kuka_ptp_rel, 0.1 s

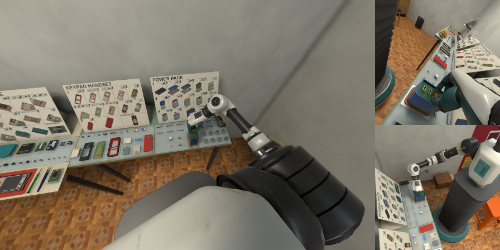R joints 3 40 89 -100 79 106, 383 -255 900, 2 8 -100, 33 94 9, 2, tips 16 34 125, 16 58 126, 6 44 66, -10 42 60, -21 40 53. Torso joints 414. Base. Head -29 54. Camera 57 -40 1506, 50 -28 -82, -48 -88 0

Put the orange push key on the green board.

PTP_REL {A1 0.02, A2 0.16, A3 0.28, A4 0.10, A5 0.06, A6 0.29}
GRIP(5.7)
